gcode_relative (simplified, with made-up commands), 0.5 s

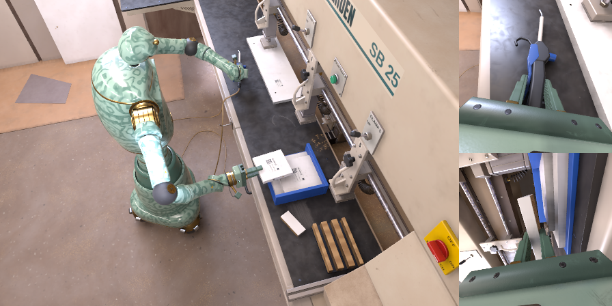R 491 -430 981, 100 7 2, 3 -7 -100, 17. L 571 258 920, 23 67 -71, 94 -33 0, 32. Base. Camera 202 -1274 2379, 10 57 -82, 97 -24 -4

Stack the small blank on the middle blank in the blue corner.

T1 G91 G1 X3.9 Y-37.2 Z8.7 A3.4 B1.7 C-3.4 S0.3
T2 G91 G1 X0.2 Y-0.5 Z-1.8 A0.1 B0.1 C0.2 S23.2
